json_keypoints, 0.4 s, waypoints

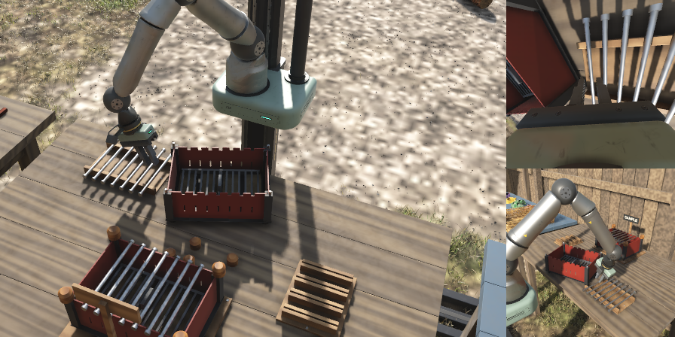R 482 -130 70, 0 39 -92, 1 -92 -39, 21. Base. Camera 1508 586 1189, -69 -26 -68, -38 93 3
{"arm": {"points": [482.4, -177.6, 180.4, 481.8, -111.6, 78.1, 482.3, -149.2, 62.0]}, "base": [0.0, 0.0, 0.000]}

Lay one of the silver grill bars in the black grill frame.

{"arm": {"points": [482.5, -162.7, 141.9, 482.1, -97.0, 39.4, 482.5, -134.7, 23.5]}, "base": [0.0, 0.2, 0.000]}
